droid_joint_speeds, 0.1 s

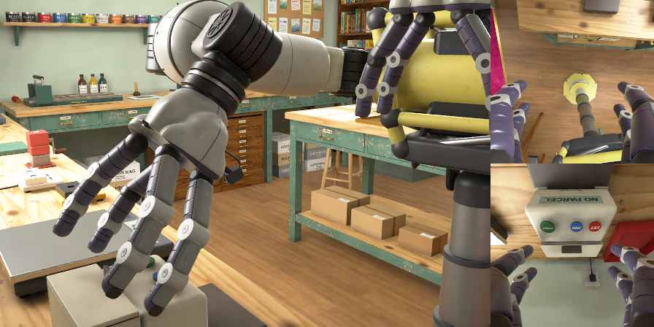R joints 99 26 -92 92 -121 84 171, 921 -182 162, 61 -15 -78, 24 97 0, 177, tips 29 -101 235, 29 101 235, -29 101 235, -29 -101 235. L joints 115 22 -79 110 -61 100 -8, 464 50 316, 0 0 -100, -20 -98 0, 202, tips 29 117 235, 29 -117 234, -29 -117 234, -29 117 234. Torso joints 582. Camera 1235 333 423, -73 -64 -24, -66 75 -1

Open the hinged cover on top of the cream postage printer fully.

[-0.33, -0.01, 0.22, 0.03, -0.49, 0.10, -0.04, 0.12, 0.000, 0.002, -0.012, 0.000, 0.040, -0.011, 0.000, 0.040, -0.011, 0.000, -0.040, -0.010, -0.01, 0.00, 0.00, 0.01, -0.01, -0.01, 0.00, 0.00, 0.000, 0.000, 0.000, 0.000, 0.000, 0.000, 0.000, 0.000, 0.000, 0.000, 0.000, 0.000, 0.006]
